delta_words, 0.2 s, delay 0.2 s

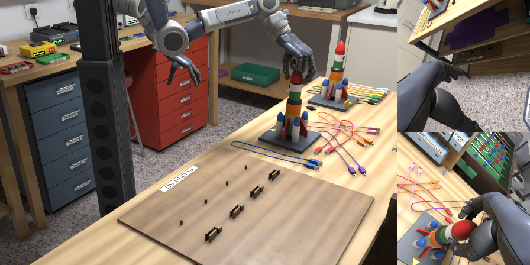R 299 411 1183, -1 100 -1, 85 1 -53, 42, tips 15 18 124, 24 75 126, 6 76 125, -10 40 63, -22 39 58. L -73 572 1589, 0 100 0, -99 0 14, 96, tips 15 12 123, 21 -106 124, 4 -106 125, -13 -107 122, -28 -104 102. Base. Camera 1428, -1 45 89, 100 1 0

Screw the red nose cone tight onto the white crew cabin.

R right 1 near 1 tipaway 1 ccw 45 open 1t499500500i500500500m500500500r500500503l500500500 L right 0 B500500500
